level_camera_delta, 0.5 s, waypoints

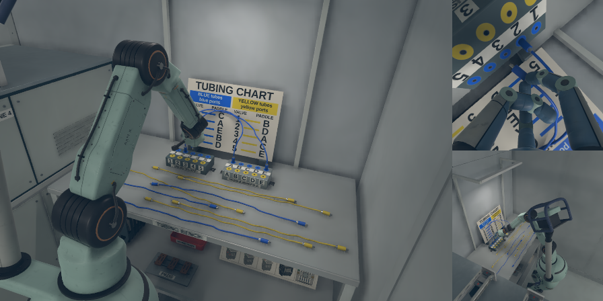R -118 597 1132, -10 64 76, -19 -76 62, 13, tips 0 28 100, 10 0 143, -6 -1 142. Base. Camera 712, 2 49 87, 100 -4 0

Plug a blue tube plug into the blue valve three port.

R501514503501500499499i487499493m515498490 B500500500
